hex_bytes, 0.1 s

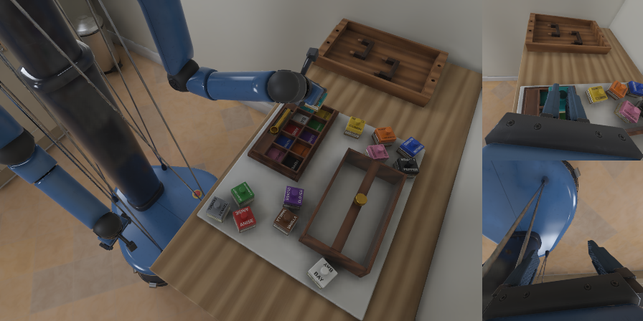R -458 1028 318, -25 95 17, -46 4 -89, 94. L 222 616 620, 57 60 56, 70 0 -72, 17. Base. Camera 1568, -1 85 52, 100 1 0

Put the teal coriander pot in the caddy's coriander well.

80080080080080080000083D79085280A7F57F0FFF800800800
